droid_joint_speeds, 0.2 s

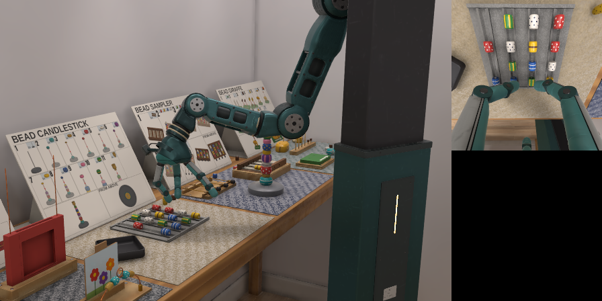R joints -67 13 93 17 -73 159, 217 405 87, -6 -4 -100, -2 -100 4, 91, tips 0 -24 152, 20 12 153, -100 58 134. Torso joints 769. Base. Camera -1124 1095 560, 83 -52 -23, -53 -85 1

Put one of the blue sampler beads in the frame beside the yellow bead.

[-0.55, 0.23, -0.52, -0.30, 0.45, 0.47, 0.38, 0.000, 0.000, 0.000, 0.000, 0.000, 0.000, 0.000, 0.000, 0.000, 0.000, 0.000, 0.000, 0.00]
